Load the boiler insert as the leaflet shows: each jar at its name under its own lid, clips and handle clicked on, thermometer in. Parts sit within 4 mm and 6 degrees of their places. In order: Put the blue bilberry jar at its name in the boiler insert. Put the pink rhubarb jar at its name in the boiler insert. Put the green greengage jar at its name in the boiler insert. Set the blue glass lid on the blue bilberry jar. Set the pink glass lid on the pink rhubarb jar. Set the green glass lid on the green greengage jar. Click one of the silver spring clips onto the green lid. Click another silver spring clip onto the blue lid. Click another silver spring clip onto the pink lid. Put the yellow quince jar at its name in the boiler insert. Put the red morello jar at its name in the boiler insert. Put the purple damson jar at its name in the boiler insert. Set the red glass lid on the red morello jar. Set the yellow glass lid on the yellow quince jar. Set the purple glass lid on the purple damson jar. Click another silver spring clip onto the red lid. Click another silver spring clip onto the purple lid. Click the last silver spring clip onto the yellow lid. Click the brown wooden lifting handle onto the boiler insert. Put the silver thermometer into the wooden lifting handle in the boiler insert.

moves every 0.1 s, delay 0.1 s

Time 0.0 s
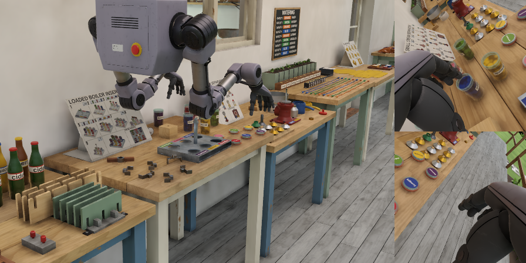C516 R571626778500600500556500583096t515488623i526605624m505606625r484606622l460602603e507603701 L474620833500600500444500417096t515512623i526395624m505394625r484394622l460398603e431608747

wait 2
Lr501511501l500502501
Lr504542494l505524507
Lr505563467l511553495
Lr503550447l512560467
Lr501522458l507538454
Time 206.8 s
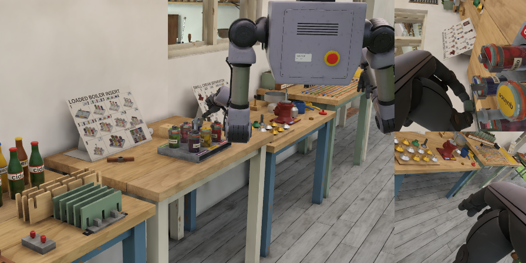C516 R685598757500600506507494600096t515488623i526605624m505606625r484606622l460602603e681606670 L512632777433563541459515410005t515469624i521441625m505455563r488457555l472460551e540616658

L501507500503500502500
hold
hold
L499500500
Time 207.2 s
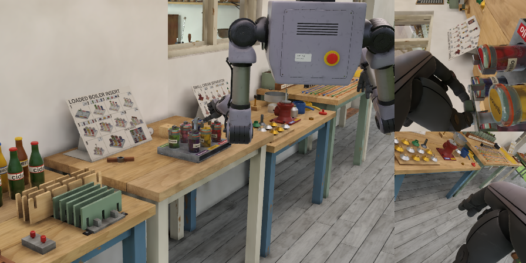C516 R685598757500600506507494600096t515488623i526605624m505606625r484606622l460602603e681606670 L513636777431557544459518411005t515469624i521441625m505455563r488457555l472460551e540616655

hold
hold
L499500500
hold
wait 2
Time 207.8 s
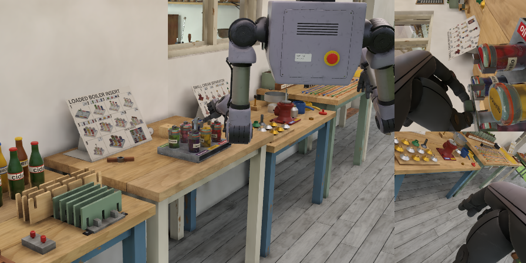C516 R685598757500600506506494600096t515488623i526605624m505606625r484606622l460602603e681606670 L513636777431557544459518411005t515469624i521441625m505455563r488457555l472460551e540616655

L500504500501500499500
L501509501503500499500
L501514500
L501517500
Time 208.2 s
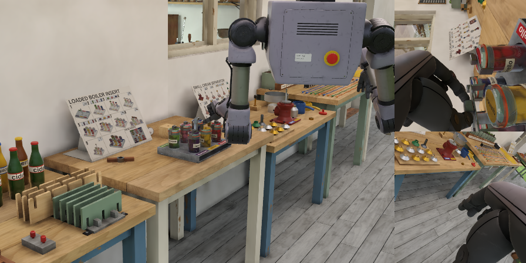C516 R685598757500600506507494600096t515488623i526605624m505606625r484606622l460602603e681606670 L513638777431557545459521411005t515469624i521441625m505455563r488457555l472460551e539616655

L500517499499500499500
L500516498
L500514497499500499500
L500517494497500499500t505489497
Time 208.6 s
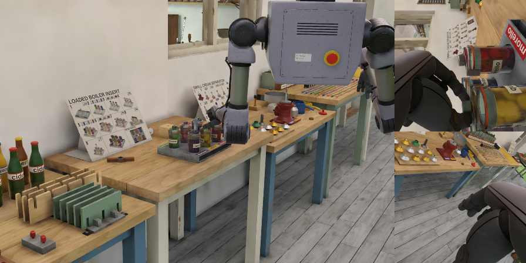C516 R685598757500600507506493600096t515488623i526605624m505606625r484606622l460602603e681606670 L513644777432557545459521411005t513468624i521442625m505455563r488457555l472460551e538615655

L499519493t503490497i499511496
L499520493497499498500
L500515495
L500508496497499500500
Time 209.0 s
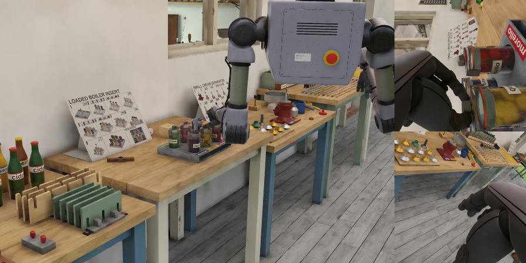C516 R685598758500600507507493600096t515488623i526605624m505606625r484606622l460602603e681606670 L513644777432557546459522411005t513469624i521442625m505455563r488457555l472460551e537615654

L500500498498500501500
L500492500499500501500
L499491501
Lt501491498i499510497
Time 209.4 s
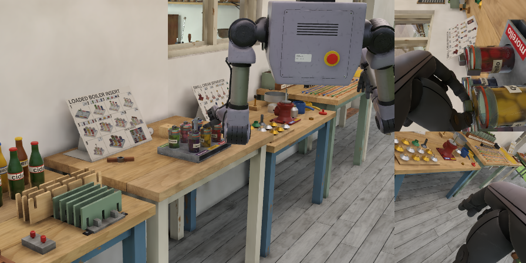C516 R685598757500600506507494600096t515488623i526605624m505606625r484606622l460602603e681606670 L513642777431557545459521411005t514469624i521442625m505455563r488457555l472460551e538616655

Lt501490497i499511496
L501498501
Lt501489497
hold
